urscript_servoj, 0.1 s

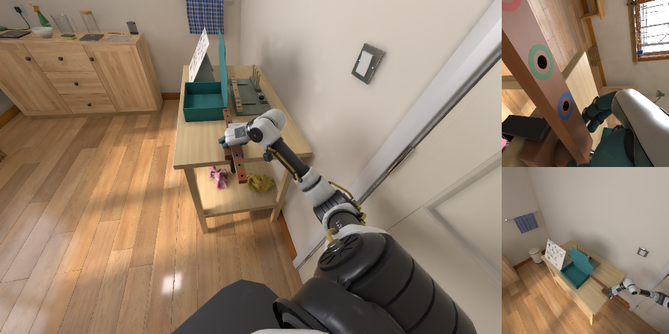R joints 22 45 108 57 -67 -61, 568 -395 78, 53 -30 -79, 48 88 -1, 44, tips 15 17 124, 24 76 125, 6 76 125, -10 40 61, -22 39 56. Torso joints 259. Base. Head -40 42. Camera 108 -58 556, 49 -47 -73, -64 -77 7
servoj([0.3779, 0.7884, 1.8809, 0.9896, -1.1775, -1.0576])
rq_move(138)
set_thumb([0.015, 0.017, 0.124])
set_index([0.024, 0.076, 0.125])
set_middle([0.006, 0.076, 0.125])
set_ring([-0.010, 0.040, 0.061])
set_little([-0.022, 0.039, 0.056])
set_torso([0.259])
set_base([0.000, 0.000, 0.0000])
set_head([-0.6965, 0.7339])

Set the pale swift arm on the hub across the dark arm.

servoj([0.4043, 0.8284, 1.8969, 1.0270, -1.2010, -1.0336])
rq_move(139)
set_thumb([0.016, 0.017, 0.124])
set_ring([-0.010, 0.040, 0.064])
set_little([-0.021, 0.039, 0.059])
set_base([0.000, 0.000, -0.0001])
set_head([-0.6955, 0.7331])
